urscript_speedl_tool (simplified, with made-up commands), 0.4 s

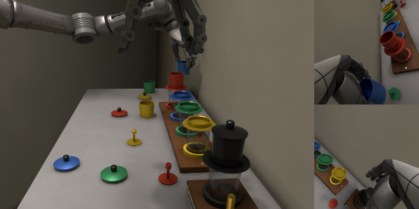R 4 47 451, 0 100 0, 96 0 29, 104, tips 9 -10 133, 25 112 135, 7 113 135, -11 113 131. L 117 187 1087, 17 98 13, -60 0 80, 47, tips 13 -18 134, 26 -81 135, 7 -81 135, -11 -46 60. Camera 344, 1 32 95, 100 -2 0

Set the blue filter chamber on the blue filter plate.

right: speedl(in_tool([0.000, 0.000, 0.000, 0.00, 0.00, 0.00]), a=5)
right: rq_move(0)
right: set_thumb([0.000, 0.000, 0.000])
right: set_index([0.000, 0.000, 0.000])
right: set_middle([0.000, 0.000, 0.000])
right: set_ring([0.000, 0.000, 0.000])
left: speedl(in_tool([0.108, -0.143, -0.145, 0.00, 0.00, 0.00]), a=5)
left: rq_move(175)
left: set_thumb([0.000, 0.000, 0.000])
left: set_index([0.000, 0.000, 0.000])
left: set_middle([0.000, 0.000, 0.000])
left: set_ring([0.000, 0.000, 0.000])
